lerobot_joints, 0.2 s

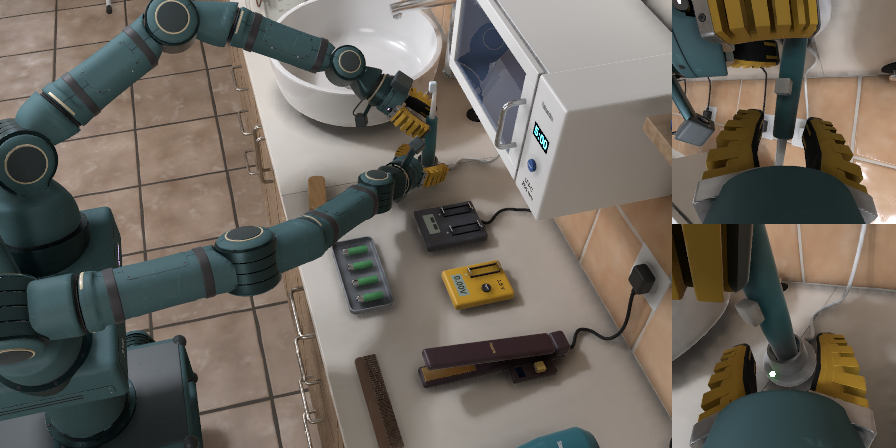R joints -1 92 43 43 12 -2 102, 826 172 41, 72 61 -33, 63 -78 -7, 62. L joints 23 58 30 66 4 14 -60, 826 188 142, 74 -44 -50, 51 86 0, 44. Torso joints 95. Camera 407 -883 1113, 14 65 -75, 97 -23 -2
{"right_j1.pos": -0.9, "right_j2.pos": 92.1, "right_j3.pos": 43.1, "right_j4.pos": 43.2, "right_j5.pos": 12.2, "right_j6.pos": -1.5, "right_j7.pos": 101.7, "right_grip.pos": 71, "left_j1.pos": 23.1, "left_j2.pos": 58.1, "left_j3.pos": 30.3, "left_j4.pos": 66.0, "left_j5.pos": 3.6, "left_j6.pos": 14.1, "left_j7.pos": -60.1, "left_grip.pos": 50, "t1.pos": 95.2}

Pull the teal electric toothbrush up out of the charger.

{"right_j1.pos": -2.9, "right_j2.pos": 93.3, "right_j3.pos": 41.7, "right_j4.pos": 38.9, "right_j5.pos": 13.1, "right_j6.pos": 0.6, "right_j7.pos": 102.3, "right_grip.pos": 34, "left_j1.pos": 22.0, "left_j2.pos": 60.2, "left_j3.pos": 30.1, "left_j4.pos": 62.8, "left_j5.pos": 3.3, "left_j6.pos": 15.3, "left_j7.pos": -60.3, "left_grip.pos": 49, "t1.pos": 95.2}
